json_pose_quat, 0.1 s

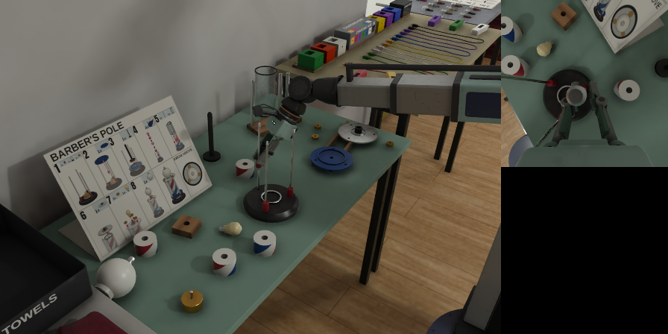R 274 -745 137, 48 -28 -83, -51 -86 0, 16. Base. Camera 1225 -81 893, -67 -49 -56, -59 80 0
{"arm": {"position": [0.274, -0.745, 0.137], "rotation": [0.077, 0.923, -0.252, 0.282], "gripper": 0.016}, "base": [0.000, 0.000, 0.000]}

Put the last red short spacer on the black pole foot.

{"arm": {"position": [0.274, -0.745, 0.083], "rotation": [0.077, 0.923, -0.252, 0.281], "gripper": 0.009}}
